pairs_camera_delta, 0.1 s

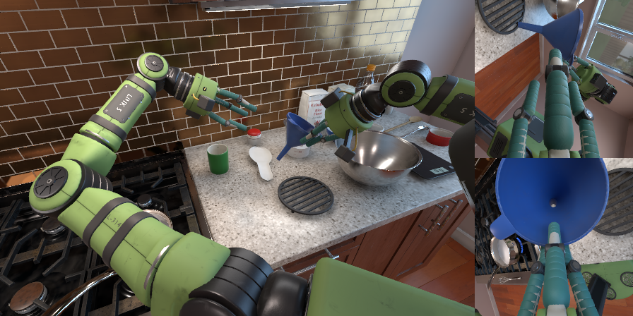R 176 -46 571, -47 35 81, 85 -8 53, 8. L 20 -104 563, 88 35 32, 31 -94 17, 46. Camera 552, -3 -82 -57

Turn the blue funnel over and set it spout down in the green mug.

R: position x=+10 y=+10 z=-6 rotation rx=+4.6 ry=+4.1 rz=-10.6 grip=-8 | L: position x=+29 y=+3 z=-8 rotation rx=-0.1 ry=-4.3 rz=+5.3
